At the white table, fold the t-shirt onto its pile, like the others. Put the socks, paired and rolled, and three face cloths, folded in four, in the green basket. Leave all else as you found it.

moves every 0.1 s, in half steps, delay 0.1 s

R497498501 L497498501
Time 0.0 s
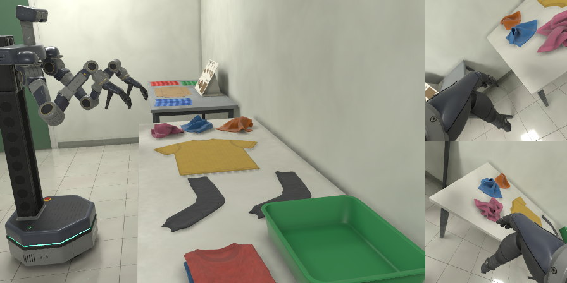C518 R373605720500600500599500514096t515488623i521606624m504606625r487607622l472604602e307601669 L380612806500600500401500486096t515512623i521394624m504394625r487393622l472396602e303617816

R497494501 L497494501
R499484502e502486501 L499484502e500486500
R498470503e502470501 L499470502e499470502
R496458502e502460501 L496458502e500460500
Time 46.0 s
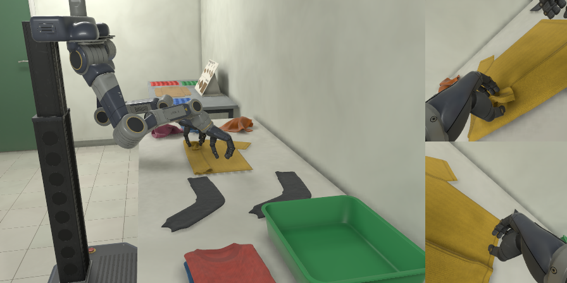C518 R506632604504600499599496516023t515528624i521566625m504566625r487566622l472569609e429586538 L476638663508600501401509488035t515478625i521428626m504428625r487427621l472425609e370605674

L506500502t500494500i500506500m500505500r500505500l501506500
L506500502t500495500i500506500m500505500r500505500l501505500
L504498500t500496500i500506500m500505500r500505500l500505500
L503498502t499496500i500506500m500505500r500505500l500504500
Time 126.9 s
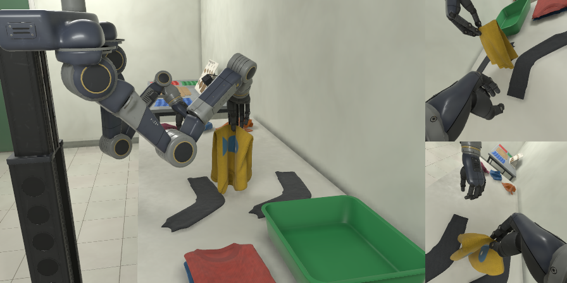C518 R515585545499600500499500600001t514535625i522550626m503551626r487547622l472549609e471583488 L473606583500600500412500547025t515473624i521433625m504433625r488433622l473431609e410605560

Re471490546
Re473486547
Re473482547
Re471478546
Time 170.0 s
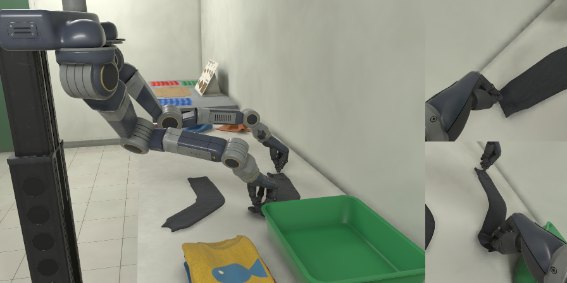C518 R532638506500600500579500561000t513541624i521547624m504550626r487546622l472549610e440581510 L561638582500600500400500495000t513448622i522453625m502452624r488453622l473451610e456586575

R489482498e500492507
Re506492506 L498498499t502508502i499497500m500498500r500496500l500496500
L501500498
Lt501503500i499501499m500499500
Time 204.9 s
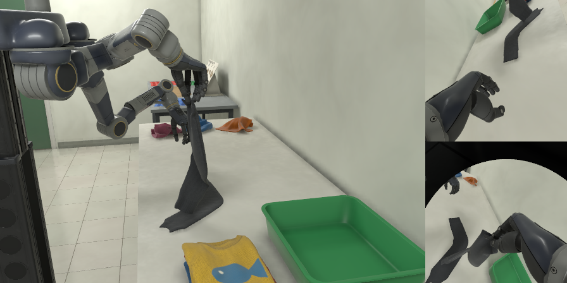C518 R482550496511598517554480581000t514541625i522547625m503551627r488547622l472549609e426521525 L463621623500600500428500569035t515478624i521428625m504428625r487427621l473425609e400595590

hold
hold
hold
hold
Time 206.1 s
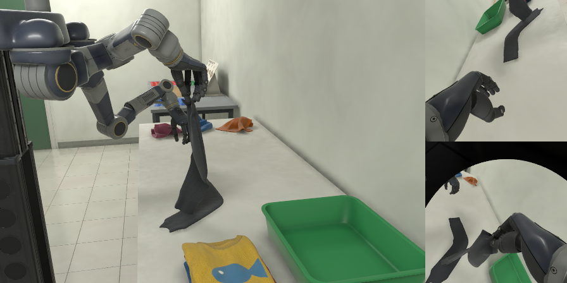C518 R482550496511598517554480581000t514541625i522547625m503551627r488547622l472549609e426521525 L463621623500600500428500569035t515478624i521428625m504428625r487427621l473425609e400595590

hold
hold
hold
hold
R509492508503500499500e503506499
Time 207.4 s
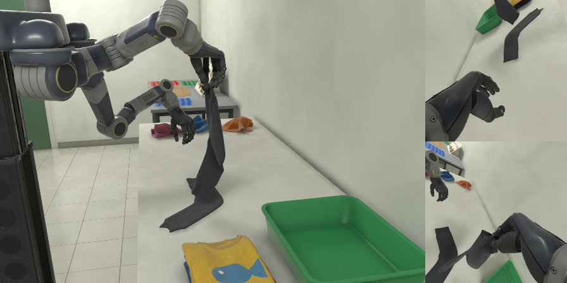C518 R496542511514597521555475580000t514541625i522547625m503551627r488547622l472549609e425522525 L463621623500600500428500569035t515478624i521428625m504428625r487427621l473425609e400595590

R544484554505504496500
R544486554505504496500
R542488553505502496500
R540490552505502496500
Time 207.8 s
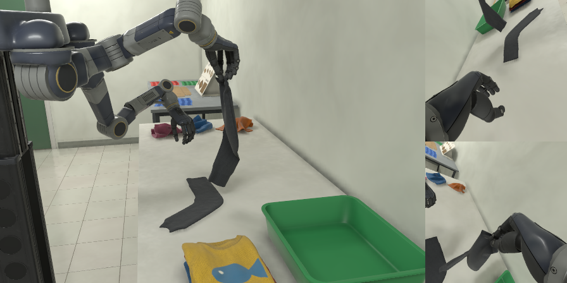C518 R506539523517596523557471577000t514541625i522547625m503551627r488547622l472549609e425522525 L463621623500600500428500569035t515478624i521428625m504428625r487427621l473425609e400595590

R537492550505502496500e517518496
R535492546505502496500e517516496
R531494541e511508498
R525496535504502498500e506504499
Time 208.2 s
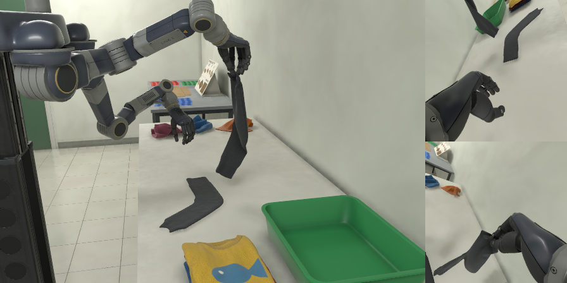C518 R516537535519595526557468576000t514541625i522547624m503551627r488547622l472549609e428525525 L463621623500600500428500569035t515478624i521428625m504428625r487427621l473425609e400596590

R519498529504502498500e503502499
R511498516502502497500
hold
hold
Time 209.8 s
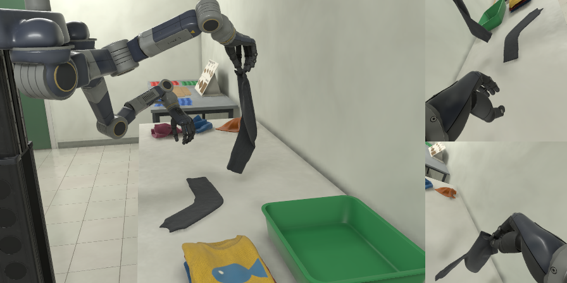C518 R520536542521594527558465574000t514541625i522547624m503551627r488547622l472549609e430527524 L463621623500600500428500569035t515478624i521428625m504428625r487427621l473425609e400595590

Re540572478
Re542566472
Re542562467
Re542556463
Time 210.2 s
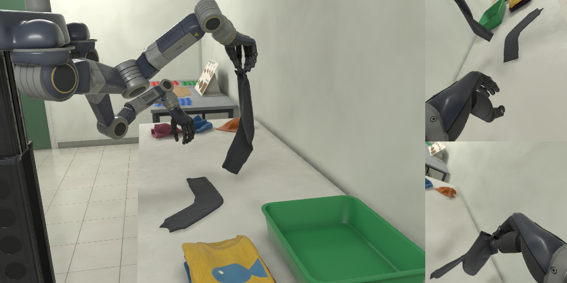C518 R520536542521594527558466574000t514541625i522547624m503551627r488547622l472549609e438542520 L463621623500600500428500569035t515478624i521428625m504428625r487427621l473425609e400595590

Re543552459
Re545544455
Ri498492497e543542451
Re542534449
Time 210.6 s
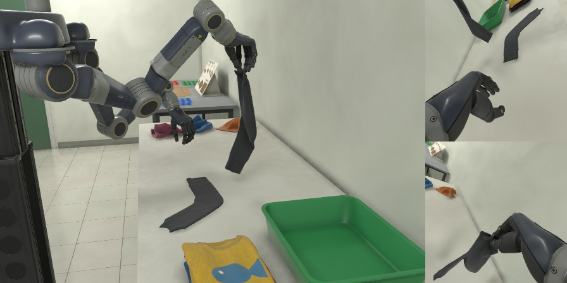C518 R520536542521594527558466574000t514541625i522547624m503551627r488547622l472549609e447554511 L463621623500600500428500569035t515478624i521428625m504428625r487427621l473425609e400595590

Re543528447
Re542524446
Re530514460
hold
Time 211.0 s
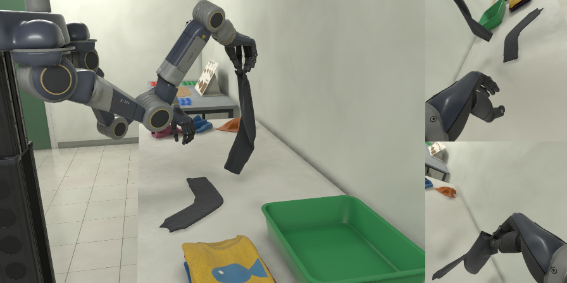C518 R520536542521594527558466574000t514541625i521548625m503551627r488547622l472549609e456561499 L463621623500600500428500569035t515478624i521428625m504428625r487427621l473425609e400595590

hold
hold
hold
hold
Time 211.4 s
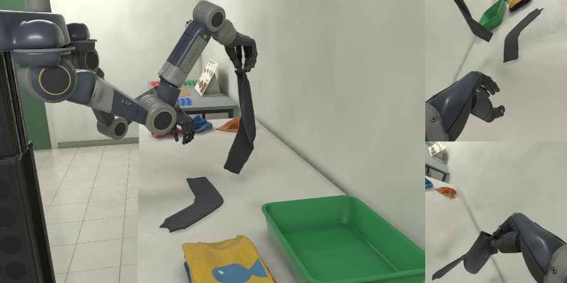C518 R520536542521594527558465574000t514541625i521548625m503551627r488547622l472549609e457562497 L463621623500600500428500569035t515478624i521428625m504428625r487427621l473425609e400595590

hold
hold
R487498509
R476498523500502500500
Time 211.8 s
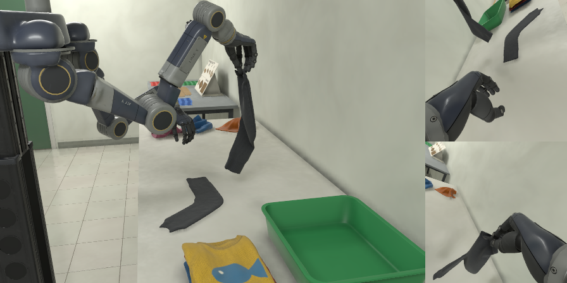C518 R520536542521594527558465574000t514541625i521548625m503551627r488547622l472549609e457562497 L463621623500600500428500569035t515478624i521428625m504428625r487427621l473425609e400595590

R468500532
R464498534500502500500
R462498537500502500500
R460500541500504500500
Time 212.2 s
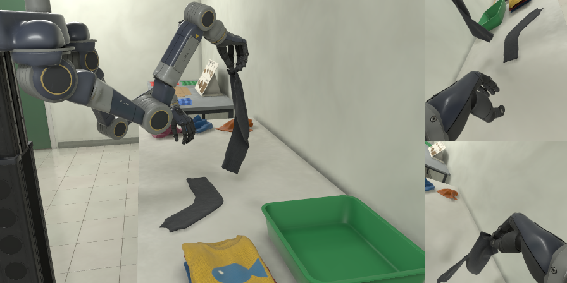C518 R513536550521594527559466573000t514541625i521548625m503551627r488547622l472549609e454563500 L463621623500600500428500569035t515478624i521428625m504428625r487427621l473425609e400595590

R457500546
R454502546500502500500
R454504546500504500500
R453502548
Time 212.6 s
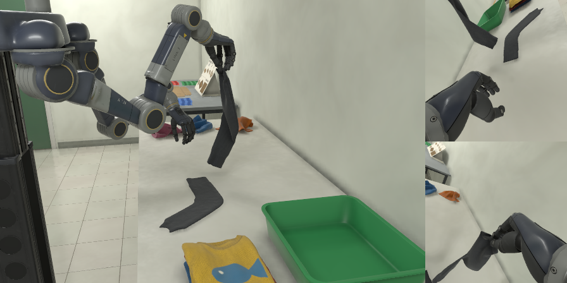C518 R504537561522594526561466572000t514541625i521548625m503551627r488547622l472549609e449564504 L463621623500600500428500569035t515478624i521428625m504428625r487427621l473425609e400595590

R453504548500502500500
R454506546500504500500
R456508543
R455508540501502498500
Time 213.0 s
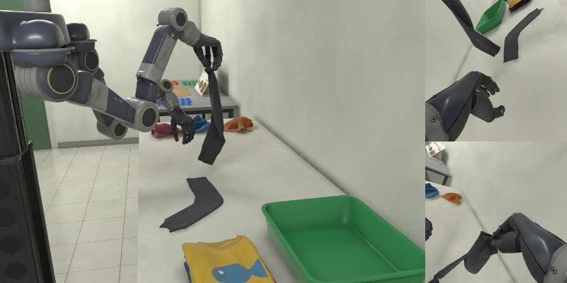C518 R494538572522594525563466570000t514541625i521548625m503551627r488547622l472549609e443565508 L463621623500600500428500569035t515478624i521428625m504428625r487427621l473425609e400595590

R460508536
R463510531502502501500
R469512526
R474512519500502500500
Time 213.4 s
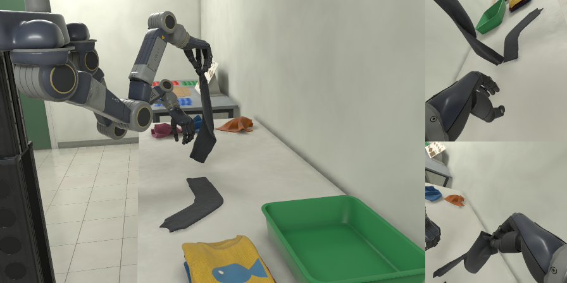C518 R486541580523594526564466569000t514541625i521548625m503551627r488547622l472549609e438566510 L463621623500600500428500569035t515478624i521428625m504428625r487427621l473425609e400595590

R485508509
hold
hold
hold
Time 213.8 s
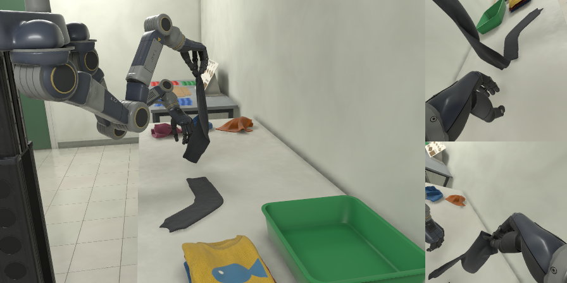C518 R484542583523594525564466569000t514541625i521548625m503551627r488547622l472549609e436566511 L463621623500600500428500569035t515478624i521428625m504428625r487427621l473425609e400595590

hold
hold
hold
hold
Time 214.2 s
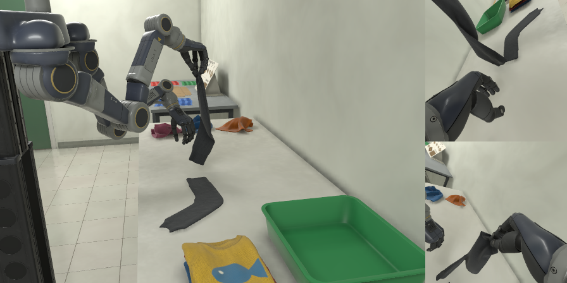C518 R484542583523594525564466569000t514541625i521548625m503551627r488547622l472549609e436566511 L463621623500600500428500569035t515478624i521428625m504428625r487427621l473425609e400595590

hold
hold
hold
hold
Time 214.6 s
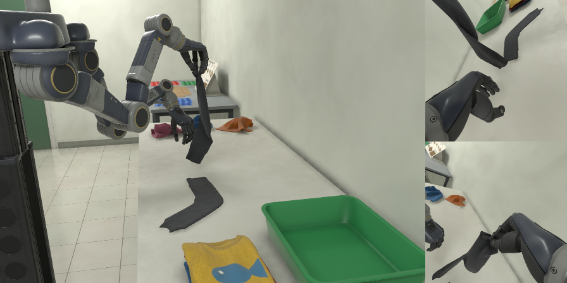C518 R484542583523594525564466569000t514541625i521548625m503551627r488547622l472549609e436566511 L463621623500600500428500569035t515478624i521428625m504428625r487427621l473425609e400595590

hold
hold
hold
hold
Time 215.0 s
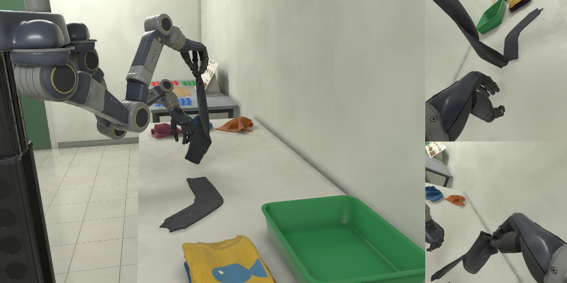C518 R484542583523594525564466569000t514541625i521548625m503551627r488547622l472549609e436566511 L463621623500600500428500569035t515478624i521428625m504428625r487427621l473425609e400595590

hold
hold
hold
hold
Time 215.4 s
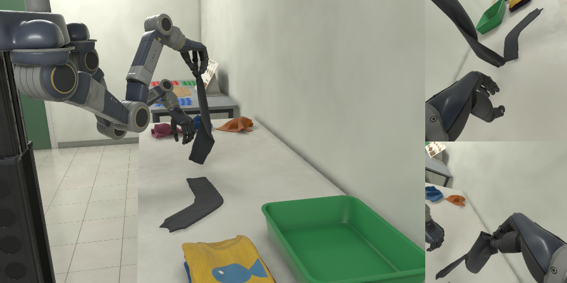C518 R484542583523594525564466569000t514541625i521548625m503551627r488547622l472549609e436566511 L463621623500600500428500569035t515478624i521428625m504428625r487427621l473425609e400595590

hold
hold
hold
hold
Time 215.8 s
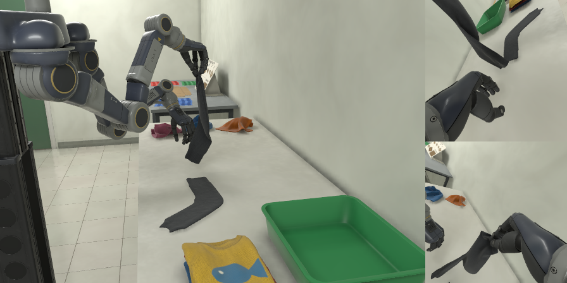C518 R484542583523594525564466569000t514541625i521548625m503551627r488547622l472549609e436566511 L463621623500600500428500569035t515478624i521428625m504428625r487427621l473425609e400595590

hold
hold
hold
hold
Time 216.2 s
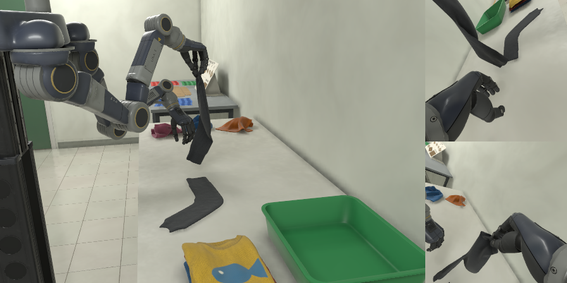C518 R484542583523594525564466569000t514541625i521548625m503551627r488547622l472549609e436566511 L463621623500600500428500569035t515478624i521428625m504428625r487427621l473425609e400595590

hold
hold
hold
hold
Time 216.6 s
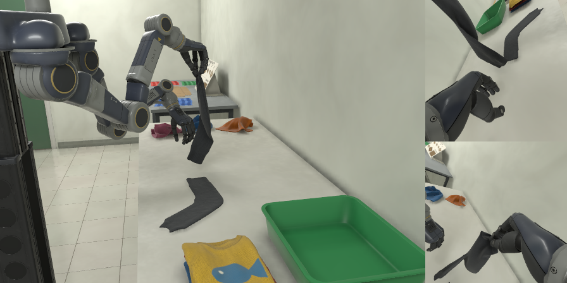C518 R484542583523594525564466569000t514541625i521548625m503551627r488547622l472549609e436566511 L463621623500600500428500569035t515478624i521428625m504428625r487427621l473425609e400595590

hold
hold
hold
R500514488
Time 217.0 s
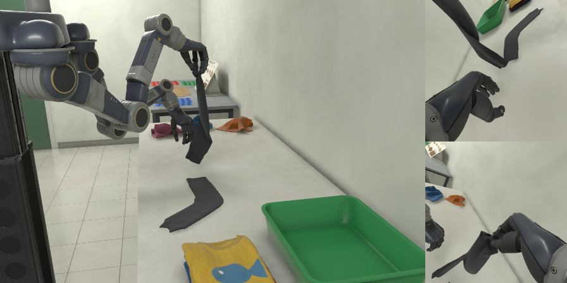C518 R484542583523594525564466569000t514541625i521548625m503551627r488547622l472549609e436566511 L463621623500600500428500569035t515478624i521428625m504428625r487427621l473425609e400595590

R501528479
R503532476
R504530474
R505528470498500499500
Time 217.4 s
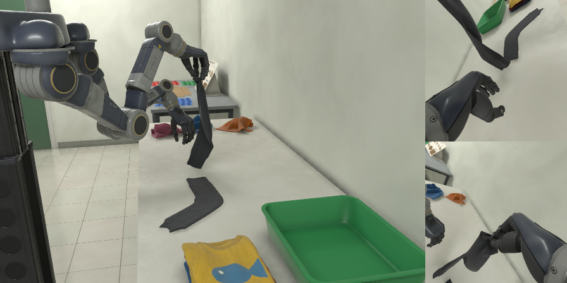C518 R485548579523594525564466569000t514541625i521548625m503551627r488547622l472549609e436571508 L463621623500600500428500569035t515478624i521428625m504428625r487427621l473425609e400595590

R507526467
R506526464499498502500
R506524464
R508524465499498502500
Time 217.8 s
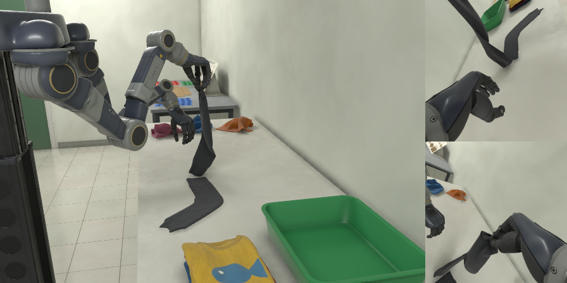C518 R486555572523594525564466570000t514541625i521548625m503551627r488547622l472549609e435577503 L463621623500600500428500569035t515478624i521428625m504428625r487427621l473425609e400595590

R507524467
R507524467497500501500
R506524468497498501500
R506526468
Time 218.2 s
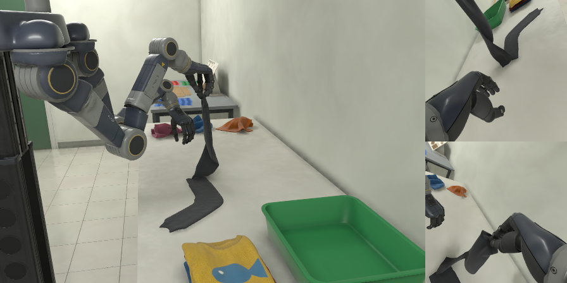C518 R488560565522595524563468570000t514541625i521548625m503551627r488547622l472549609e435582498 L463621623500600500428500569035t515478624i521428625m504428625r487427621l473425609e400595590

R506524468
R506524468499500502500
R507522471499498502500
R503514481
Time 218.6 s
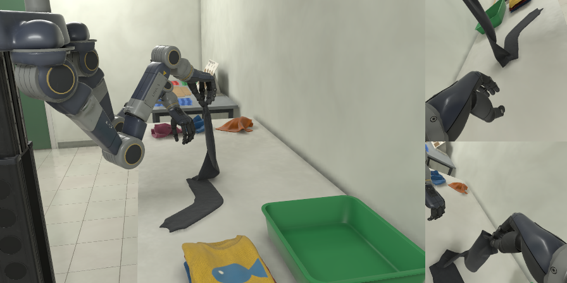C518 R490566559521595523563469571000t514541625i521548625m503551627r488547622l472549609e434587493 L463621623500600500428500569035t515478624i521428625m504428625r487427621l473425609e400595590

hold
hold
hold
hold
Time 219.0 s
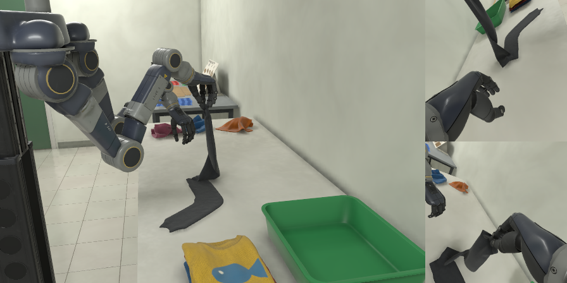C518 R490567557520595523562469572000t514541625i521548625m503551627r488547622l472549609e433588491 L463621623500600500428500569035t515478624i521428625m504428625r487427621l473425609e400595590

hold
hold
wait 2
R497506482499502502500e490506496
R495514463
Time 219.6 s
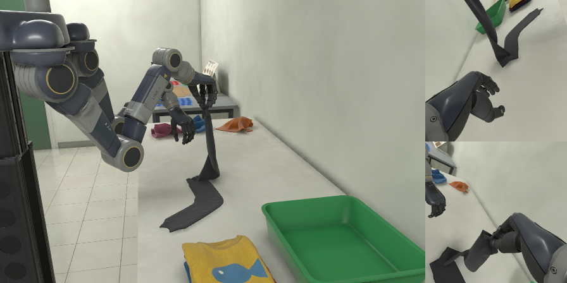C518 R490568557520595523562469572000t514541625i521548625m503551627r488547622l472549609e434588491 L463621623500600500428500569035t515478624i521428625m504428625r487427621l473425609e400595590

R495518456497502501500
R495518456496502502500
R495516459498502503500
R495516459498502503500
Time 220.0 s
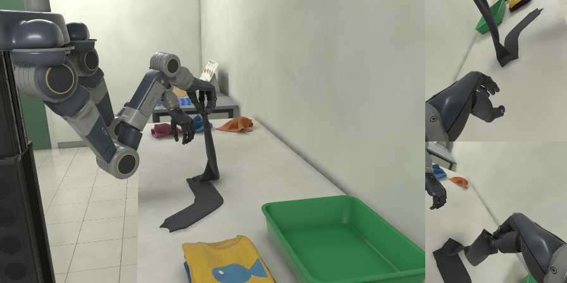C518 R489572548519596521564472571000t514541625i521548625m503551627r488547622l472549609e431591487 L463621623500600500428500569035t515478624i521428625m504428625r487427621l473425609e400595590

R495518459496502502500
R495518459497502501500
R496518462499502502500
R498520463498502503500
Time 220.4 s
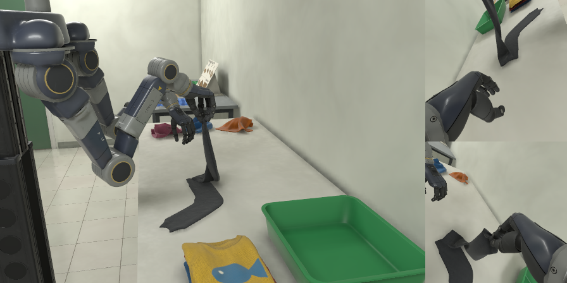C518 R489576539518597519566474571000t514541625i521548625m503551627r488547622l472549609e429595482 L463621623500600500428500569035t515478624i521428625m504428625r487427621l473425609e400595590

R498522463496500502500
R499524464
R498524466499500502500
R498520466498500503500
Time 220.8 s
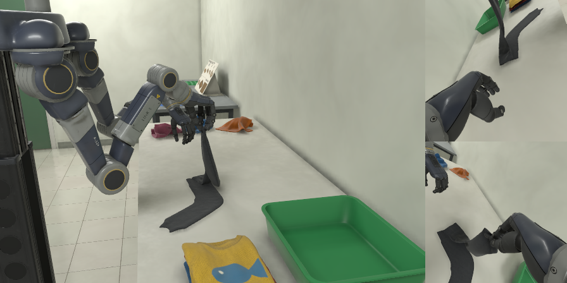C518 R489581532517597517566476571000t514541625i521548625m503551627r488547622l472549609e426598477 L463621623500600500428500569035t515478624i521428625m504428625r487427621l473425609e400595590

R497512479
hold
hold
hold
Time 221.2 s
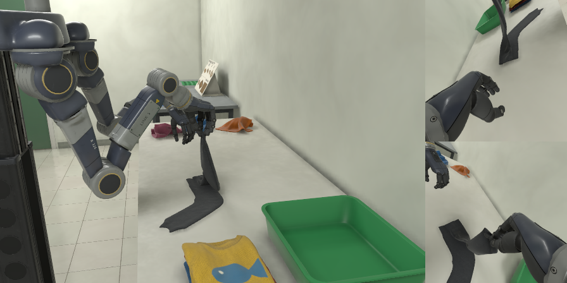C518 R488584528515597516567478571000t514541625i521548625m503551627r488547622l472549609e424599474 L463621623500600500428500569035t515478624i521428625m504428625r487427621l473425609e400595590

R499498497
hold
hold
R501498498
hold
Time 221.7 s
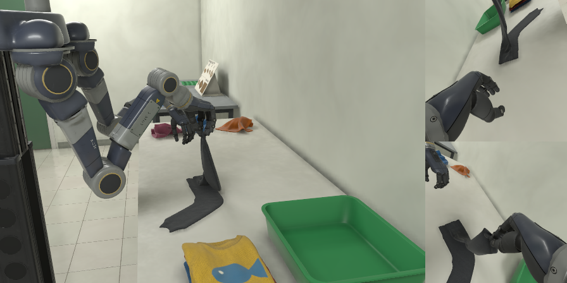C518 R488584528515597516567478571000t514541625i521548625m503551627r488547622l472549609e424599474 L463621623500600500428500569035t515478624i521428625m504428625r487427621l473425609e400595590

hold
hold
hold
R488508485
R479518473497500501500
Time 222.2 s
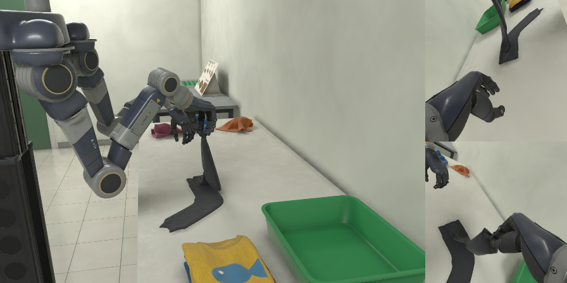C518 R489584528515597516566478571000t514541625i521548625m503551627r488547622l472549609e425599474 L463621623500600500428500569035t515478624i521428625m504428625r487427621l473425609e400595590

R478524467496500502500
R478522467498500503500
R477522469498500503500
R479524470495500504500
